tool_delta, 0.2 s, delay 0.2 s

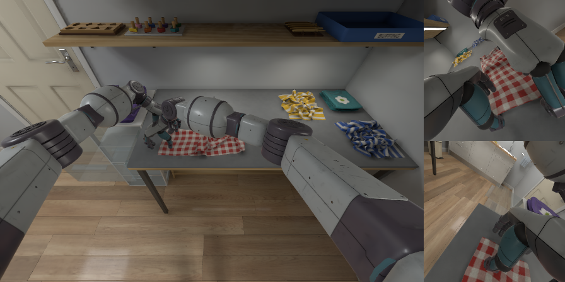R -260 656 544, 5 100 -1, -100 5 7, 73, tips 21 11 153, 30 104 155, 6 104 154. L -244 655 667, 7 100 -2, -100 7 4, 72, tips 21 -12 154, 30 -104 155, 6 -104 154. Base. Head 0 49. Camera 1494, 0 75 66, 100 0 0

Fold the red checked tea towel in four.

R502498521500500498501t500500500m500500499 L502497521500500499501m500499499 B500500500 E499500
